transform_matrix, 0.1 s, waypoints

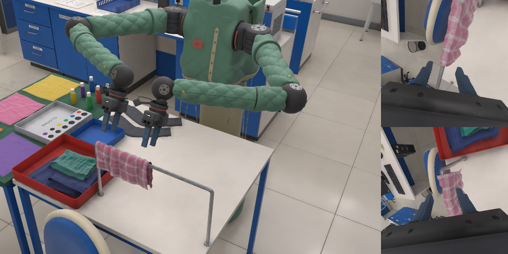R 924 -20 338, 48 -1 -88, -88 0 -48, 52. L 925 165 340, 48 0 -88, -88 0 -48, 52. Base. Camera 1940 863 1242, -74 -38 -56, -48 87 4
right matrix: -0.004 -0.879 0.478 0.924 -1.000 0.001 -0.007 -0.020 0.005 -0.478 -0.879 0.338; gripper: 0.052
left matrix: -0.001 -0.879 0.476 0.925 -1.000 0.001 0.000 0.165 0.000 -0.476 -0.879 0.340; gripper: 0.052
base: 0.000 0.000 0.000

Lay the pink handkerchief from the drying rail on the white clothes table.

right matrix: -0.003 -0.804 0.594 0.924 -1.000 0.000 -0.004 -0.025 0.003 -0.594 -0.804 0.324
left matrix: 0.000 -0.806 0.592 0.924 -1.000 0.001 0.001 0.167 -0.001 -0.592 -0.806 0.326
